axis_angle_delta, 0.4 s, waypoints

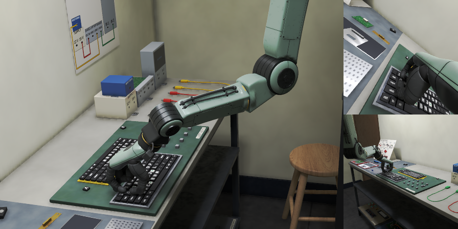R 468 337 22, 0 0 -100, 100 3 0, 3, tips 22 40 129, 24 69 131, 8 54 76, -13 52 67. Camera -204 1417 782, 40 -83 -39, -91 -41 -7

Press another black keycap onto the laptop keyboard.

position: -1.1 -0.4 0.6; gripper: 0.7; thumb: 0.0 -0.2 0.0; index: -0.1 0.4 0.0; middle: 0.0 -0.1 0.6; ring: 0.0 -0.2 0.5
